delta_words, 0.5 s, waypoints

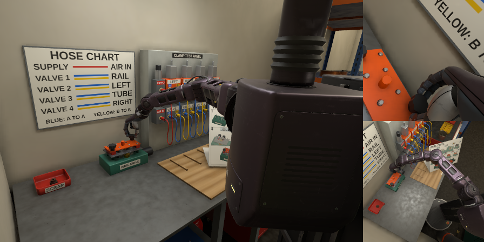R -225 373 923, 0 100 0, -89 0 46, 31, tips 12 17 104, 20 60 106, 5 61 105, -8 34 55, -18 33 50. Base. Camera 497, 1 30 95, 100 -4 0

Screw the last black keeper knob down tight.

R down 1 cw 12 close 19t501506499i499494499m500495499r500500500l501500500 B500500500
